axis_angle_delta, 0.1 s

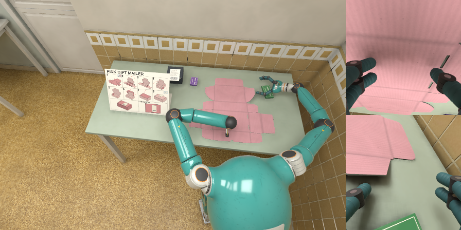R 696 -369 45, 59 66 -46, 80 -42 42, 90, tips 0 -54 145, 12 53 147, -12 53 147. L 444 -31 36, 43 -17 -89, 25 97 -6, 74, tips 0 46 146, 12 -45 147, -12 -45 147. Base. Camera -104 355 1174, 51 -5 -86, -15 -99 -3

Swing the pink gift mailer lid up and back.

right position: 0.0 0.2 -0.8; rotation: -0.69 -0.18 0.70 0.1; thumb: 0.0 0.0 0.0; index: 0.0 0.0 0.0; middle: 0.0 0.0 0.0
left position: 0.0 0.0 -0.1; gripper: 7.5; thumb: 0.0 0.0 0.0; index: 0.0 -0.1 0.0; middle: 0.0 0.0 0.0
base: 0.0 0.0 0.0
